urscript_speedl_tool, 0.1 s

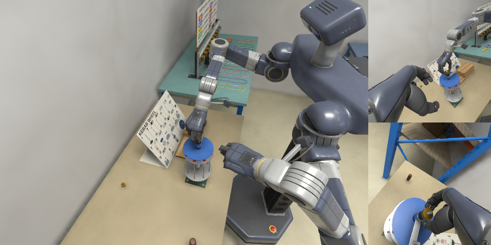R 41 685 587, 0 100 0, -49 0 -87, 26, tips 14 26 125, 24 67 126, 6 67 126, -10 40 66, -22 39 59. L 145 516 348, 2 91 42, 76 25 -59, 50, tips 14 -14 124, 24 -79 126, 6 -80 125, -10 -40 66, -21 -39 60. Base. Camera 1753, -3 71 71, 100 4 0

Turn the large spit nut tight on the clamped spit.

speedl(in_tool([0.003, -0.002, 0.000, 0.01, -0.01, 1.33]), a=5) # right
rq_move(234) # right
set_thumb([0.015, 0.115, -0.071]) # right
set_index([-0.017, -0.058, -0.019]) # right
set_middle([-0.010, -0.063, -0.029]) # right
set_ring([0.000, 0.000, -0.010]) # right
set_little([0.000, 0.000, 0.000]) # right
speedl(in_tool([0.000, 0.000, 0.000, 0.00, 0.00, 0.00]), a=5) # left
rq_move(122) # left
set_thumb([0.000, 0.000, 0.000]) # left
set_index([0.000, 0.000, 0.000]) # left
set_middle([0.000, 0.000, 0.000]) # left
set_ring([0.000, 0.000, 0.000]) # left
set_little([0.000, 0.000, 0.000]) # left
set_base([0.000, 0.000, 0.00])
